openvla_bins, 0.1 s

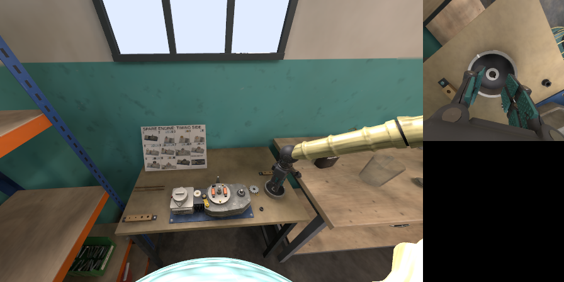R 368 245 803, 0 80 60, -74 40 -53, 46. Camera 1574, 0 -79 -61

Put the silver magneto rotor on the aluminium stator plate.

128 128 128 128 128 128 104
